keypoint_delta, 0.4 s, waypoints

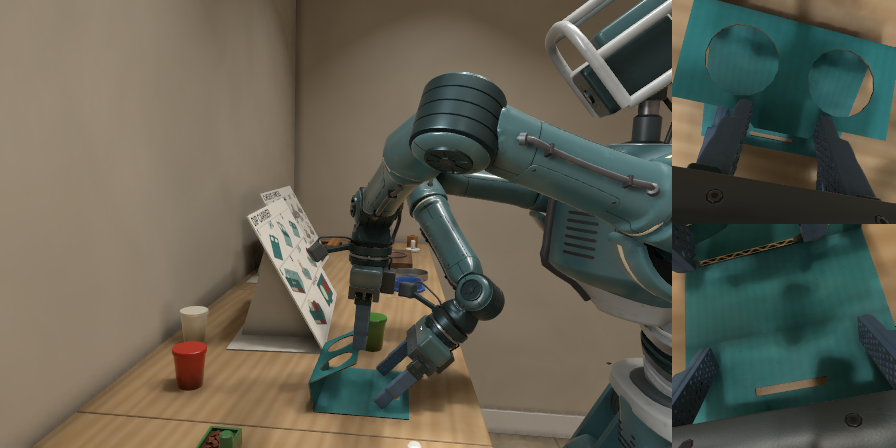R 86 367 813, -69 72 8, 12 0 99, 110. L 46 290 817, -7 100 1, 12 0 99, 49. Base. Camera 384, 0 13 99, 100 -2 0

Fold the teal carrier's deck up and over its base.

R499504500502501500502501500 L503506500505500511502500488 B500500500
